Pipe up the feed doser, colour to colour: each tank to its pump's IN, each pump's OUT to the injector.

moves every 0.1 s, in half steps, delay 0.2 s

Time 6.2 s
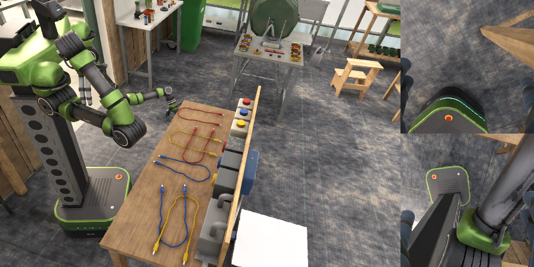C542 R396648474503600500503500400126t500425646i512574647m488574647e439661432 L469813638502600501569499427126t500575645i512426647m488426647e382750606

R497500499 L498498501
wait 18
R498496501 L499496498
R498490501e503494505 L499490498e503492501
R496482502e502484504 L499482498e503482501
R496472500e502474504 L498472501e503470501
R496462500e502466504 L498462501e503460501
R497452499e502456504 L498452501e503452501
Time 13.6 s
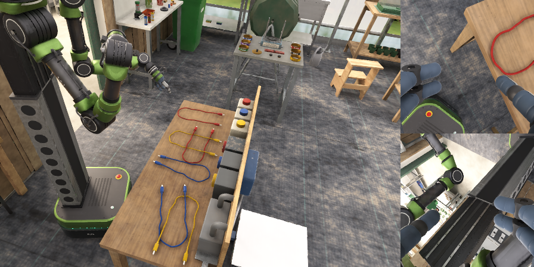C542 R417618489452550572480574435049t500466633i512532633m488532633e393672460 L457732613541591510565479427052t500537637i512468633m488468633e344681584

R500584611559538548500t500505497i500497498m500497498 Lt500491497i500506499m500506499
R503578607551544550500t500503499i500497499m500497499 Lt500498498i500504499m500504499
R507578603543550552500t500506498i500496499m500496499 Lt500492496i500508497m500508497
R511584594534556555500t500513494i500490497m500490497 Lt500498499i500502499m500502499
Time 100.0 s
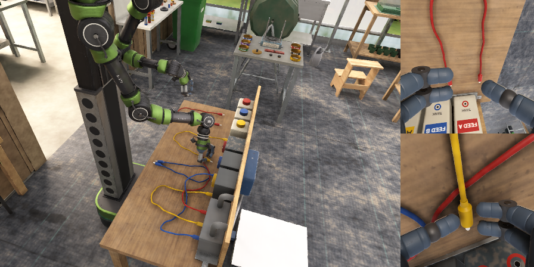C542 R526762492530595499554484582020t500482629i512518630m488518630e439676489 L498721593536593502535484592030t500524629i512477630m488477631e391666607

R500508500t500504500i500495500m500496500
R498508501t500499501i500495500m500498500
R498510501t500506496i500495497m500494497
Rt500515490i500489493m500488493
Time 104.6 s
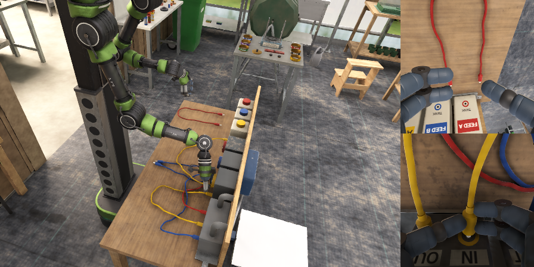C542 R525753440523597496517500599006t500491626i512514631m488514631e433678477 L498720593537593502535484592030t500524629i512477630m488477631e391666607

R518496495t500517487i500482489m500482489
R521496493
R520496494
R522494495
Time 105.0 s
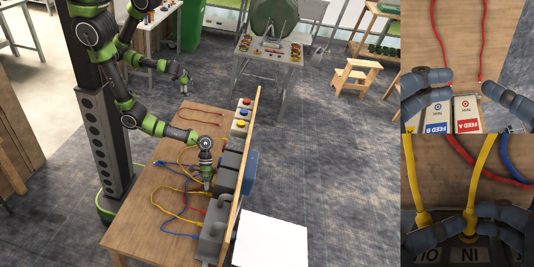C542 R526753439523597496517500599006t500491625i512514631m488514631e435677476 L497720593537593502535484592030t500524629i512477630m488477631e391666607

R524494494
R528494494
R532494492
R532492492
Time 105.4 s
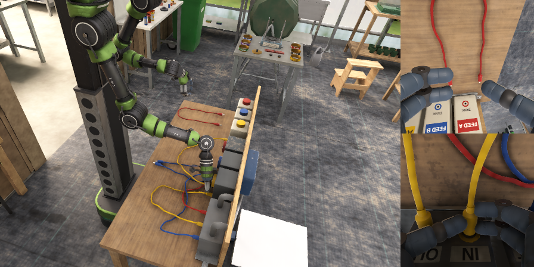C542 R527752439523597496517500599006t500491625i512514631m488514631e436677476 L497720593537593502535484592030t500524629i512477630m488477631e391666607

R532492492
hold
hold
hold
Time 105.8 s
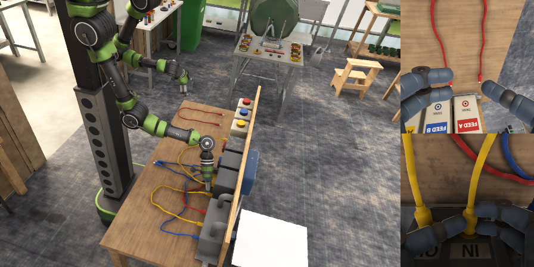C542 R528752439522597496517500599006t500491625i512514631m488515631e437677476 L497720593537593502535484592030t500524629i512477630m488477631e391666607

hold
R509496500
R496500502t500516488 L504502495
R495500503t500511493i500487492m500487492 L509506475501506502500
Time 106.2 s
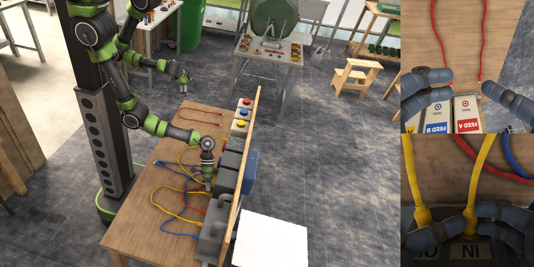C542 R528752439523597496517500599006t500491625i512514631m488514631e437677476 L497720593537593502535484592030t500524629i512477630m488477631e391666607

Rt500498500i500497497m500497496 L515510451502512504500
R497498504t500489504i500505500m500504499 L522514418503522505500
Rt500488504i500506500m500506500 L527520393501532506500
R498496501t500489504i500506500m500506501 L530522373497542504500
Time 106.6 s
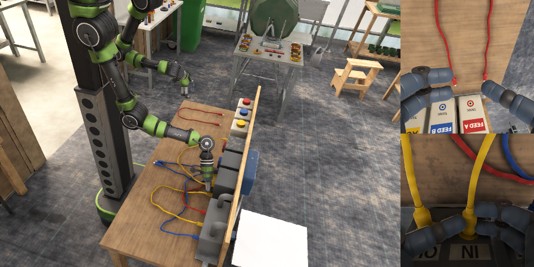C542 R528752439524597496517500599014t500485627i512516630m488516630e435677476 L500722584535594500542484589030t500524629i512477630m488477631e397668611

R496494500t500495502i500503501m500503501 L532524365493550499500
R480478504t500499500i500501500 L531524363494554497500
R458460511499500498500t500501500 L531526363497558495500
R429440524492490493500i500499500 L531526363499560494500
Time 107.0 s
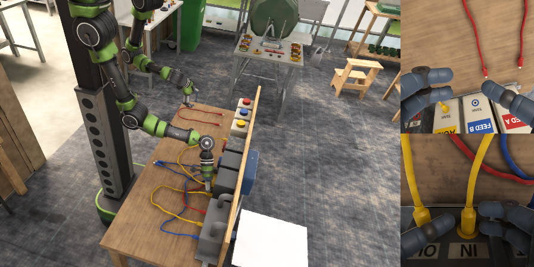C542 R527751440523597496517500599025t500478630i512520631m488520631e434678477 L505726564533594490563486577030t500524629i512477630m488477631e411673613

R403430536484480488500t500498500i500503500m500503500 L531526363502560495500
R380434546477468483500t500497500 L531532363506560499500
R367446553474462482500 L532538365512560505500
R364460559476454488500 L534550368515558515500
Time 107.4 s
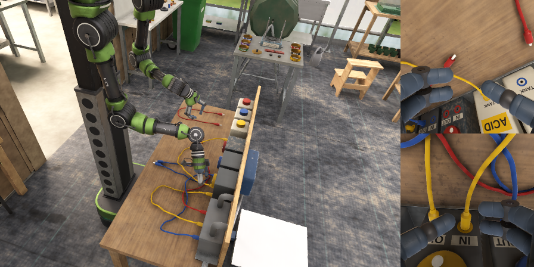C542 R513741444530595492508506599028t500477630i512522631m488522631e413681481 L511731540530593481584483551030t500524629i512477630m488477631e422678607

R363472562478450496500 L535562375518554525500
R364480563482448505500 L534574385518548529500
R363486566486450508500 L531580397516542530500
R366490567487454509500 L524574422510532522500
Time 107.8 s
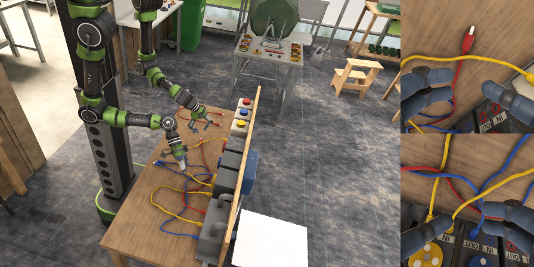C542 R490735455536593488482519596030t500476630i512523631m488523631e382677483 L516741519513598483598490520030t500524629i512477630m488477631e437681591

R369492565489458508500 L515560447503520514500
R389492555491468505500 L506538472
R415494541494478501500 L501518488
R450496525496488500500
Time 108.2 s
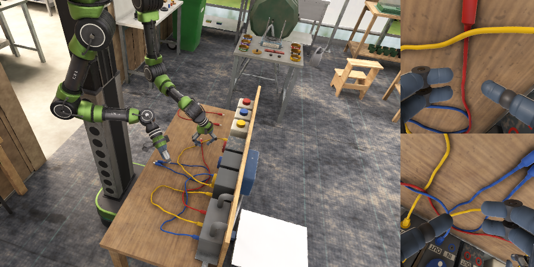C542 R469734465534593490458525587030t500476630i512523631m488523631e359666475 L519753508500599487600500505030t500524629i512477630m488477631e447680579

hold
R494500506500498500500
hold
hold
